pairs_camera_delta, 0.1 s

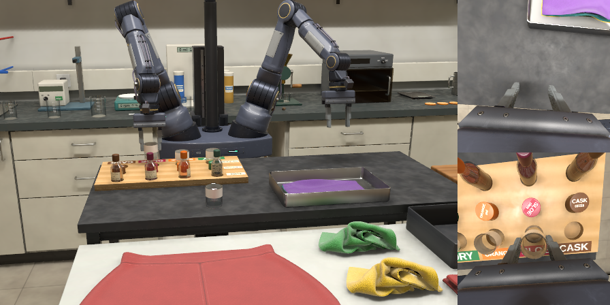R -277 -18 1720, 2 99 15, -99 4 -13, 50. L 400 -104 1766, 3 99 11, -99 4 -12, 59. Base. Camera 550, -1 -96 -28

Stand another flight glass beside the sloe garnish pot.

R: position x=+0 y=+11 z=+4 rotation rx=+0.0 ry=+0.0 rz=+0.1 grip=-3 | L: position x=+0 y=+0 z=+0 | base forward=+0 left=+0 turn_left=+0.0
